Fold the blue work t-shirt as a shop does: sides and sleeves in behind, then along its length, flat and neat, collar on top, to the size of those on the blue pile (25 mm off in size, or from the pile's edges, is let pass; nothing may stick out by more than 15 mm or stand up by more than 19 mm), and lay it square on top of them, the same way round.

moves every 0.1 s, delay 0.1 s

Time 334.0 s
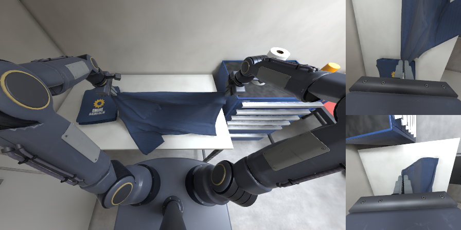C557 R576624366499595531501531405004e587541274 L419624364500595531500531405004e437535278 E500557

R500499526503500500500 L499500525503499500500
R500500525503500500500 L499500524503499500500
R500500523503500500500 L500499523503500500500
R500499522503500500500 L500499523503500500500
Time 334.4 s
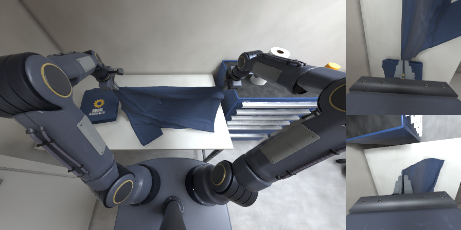C557 R576624377499594534501534406004e588545283 L419624376500594534501534406004e439537286 E500557

R500499520503500500500 L499500520503500500500
R500499519503500500500 L500500519503500500500
R500499518 L499499517
R500499516502500499500 L499499516502500500500
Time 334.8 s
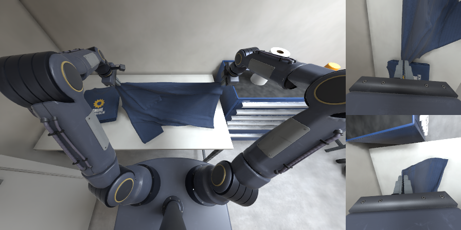C557 R575624386499593537501537407004e589548289 L419625385500593537501537407004e440540293 E500557

R500499515502500499500 L499499515502500500500
R500499513502500500500 L500499514502500500500
R500499512502500500500 L500499512502500501500
R500499510502500500500 L500499510
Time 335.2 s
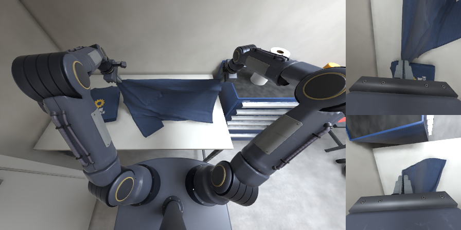C557 R575624393500592539501539408004e588550294 L418625392500592539501539408004e440543298 E500557

R500499505
L499499501
hold
hold
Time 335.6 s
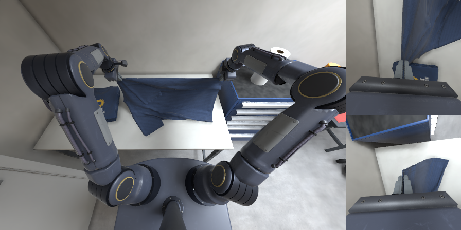C557 R575625396499591540501540409004e588552296 L419625395500592540500540408004e441544300 E500557

hold
hold
hold
hold
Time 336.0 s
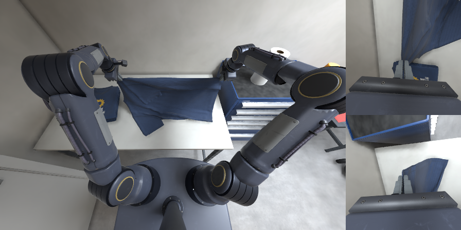C557 R575625396499591540501540409004e588552296 L419625395500592540500540408004e441545300 E500557

hold
hold
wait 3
R500499497 L499499497501500500500e503500500
R500503486501501500500 L499503491502501500500
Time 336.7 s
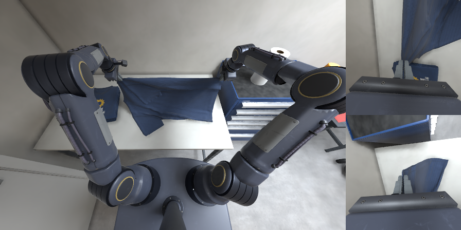C557 R575625396499591540501540409004e588552296 L419625395500592540500540408004e441545300 E500557

R499507472503502500500 L499507483502502500500
R499514460503503500500 L499514474503502500500
R499519456503503500500 L499519469503502500500
R499526456502502500500 L499526467503502500500
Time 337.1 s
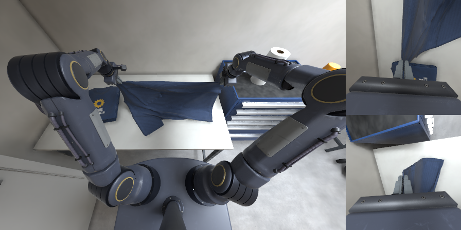C557 R575628386500590543499543410004e588547288 L418628389501590543498543410004e439542295 E500557

R499529458502502500500 L499529467503502500500
R499530462502502500500 L499530468
R499531464503501499500 L498531468502501500500
R500531468503500499500 L499531470503500500500
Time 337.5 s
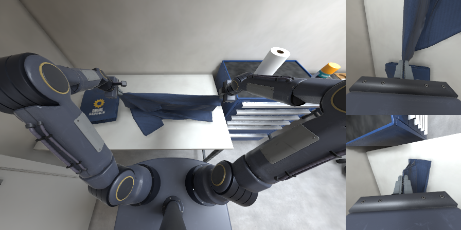C557 R575640369502589546496546411004e587542279 L418640376502589546496546411004e434539289 E500557

R500530471 L499530472503500500500
R499523478502500500500 L499523479502500500500
R499516486 L499515487
R500511491 L499511491501500500500
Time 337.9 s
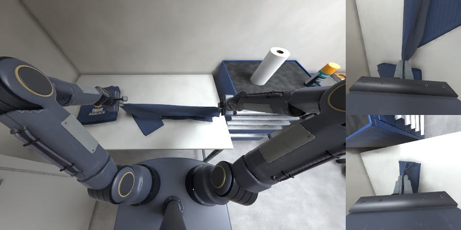C557 R575652358502587549496549413004e584541279 L418652365502587549496549413004e426540287 E500557

R501510491501500500500 L499511491
R501510490 L499510490501500500500
R500511488 L500511489501500500500
R500515487e518509504 L500514487502500500500
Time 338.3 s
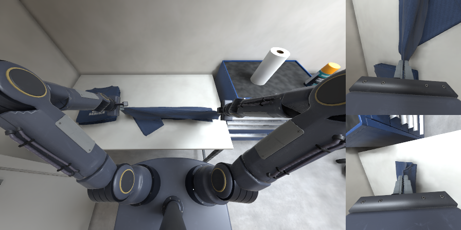C557 R574657354502587550496550414004e581541282 L418657361502587550496550413004e422542287 E500557

R501519485502501499500e528515504 L500519485
R500521484503500500500e531518505 L499521483502500500500
R499522481503500500500 L499523480502500500500
R499525476503500500500 L498525475503500500500
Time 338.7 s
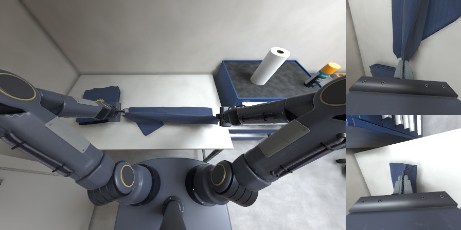C557 R574665348502586551496551414004e590546284 L418664356502586551496551414004e412546286 E500557

R499526470504500500500e544534501 L498527469503500500500
R499524468e547540495 L498524468503500500500
R500522469503500500500e545542492 L499522469503500500500
R500522470503500500500e549552484 L499522470503499500500
